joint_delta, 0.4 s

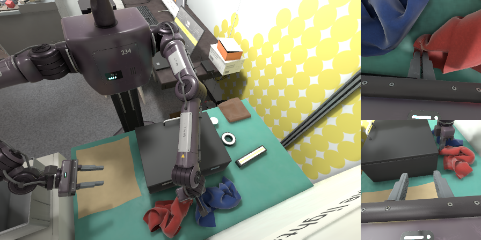R joints 95 86 -115 113 -24 42 53, 446 -205 192, 19 89 -42, 98 -21 0, 46. L joints 86 -4 -129 34 -64 30 131, 620 84 17, -4 0 -100, -9 -100 0, 2. Torso joints 712. Base. Camera 743 -65 848, -50 30 -82, 44 90 6

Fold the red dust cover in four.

R500501500500500500499500 L562532549572456473508499 B500500500
